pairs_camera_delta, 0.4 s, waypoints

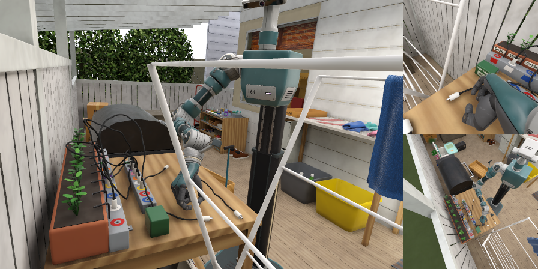R -21 223 744, 28 96 -5, -65 16 -75, 12, tips 17 28 106, 17 66 108, 7 44 74, -10 40 66, -21 39 59. Base. Camera 421, 6 -97 -25

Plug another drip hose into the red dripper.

position x=+2 y=-1 z=-3 rotation rx=+0.7 ry=-10.1 rz=-2.7 grip=-3 thumb thumb_x=+1 thumb_y=+4 thumb_z=-1 index index_x=+1 index_y=-3 index_z=-1 middle middle_x=+0 middle_y=+0 middle_z=+0 ring ring_x=+0 ring_y=+0 ring_z=+0 little little_x=+0 little_y=+0 little_z=+0 | base forward=+0 left=+0 turn_left=+0.0
